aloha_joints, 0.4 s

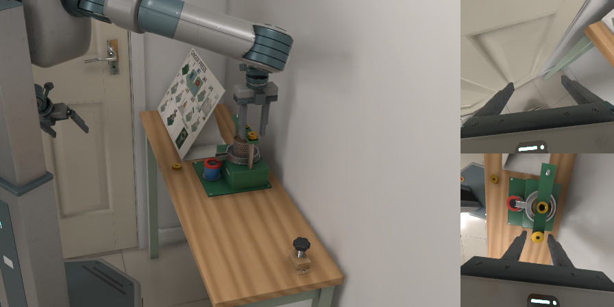R joints 65 76 -94 113 72 -67 167, 446 -469 206, 0 0 -100, 81 -58 0, 56. L joints -31 28 -23 114 -18 -48 -101, 317 284 -12, 58 6 -81, 47 -84 27, 128. Torso joints 931. Base. Camera -864 -1281 1059, 71 48 -52, 59 -81 5
[-0.549, 0.487, -0.397, 1.989, -0.321, -0.840, -1.759, 1.00, 1.131, 1.324, -1.632, 1.976, 1.260, -1.166, 2.915, 0.44, 0.931, 0.000, 0.000, 0.000]

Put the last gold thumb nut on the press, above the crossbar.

[-0.548, 0.487, -0.397, 1.989, -0.321, -0.840, -1.759, 1.00, 1.168, 1.326, -1.613, 2.067, 1.270, -1.237, 2.679, 0.44, 0.931, 0.000, 0.000, 0.000]
